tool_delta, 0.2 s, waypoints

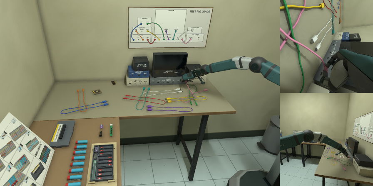R 403 758 1487, 9 74 67, -100 5 8, 4, tips 17 33 107, 18 59 109, 6 45 63. Base. Camera 1633, 1 51 86, 100 -2 0

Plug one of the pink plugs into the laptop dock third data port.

R500500500500500500496t503517490i504483489m500500500 B500500500
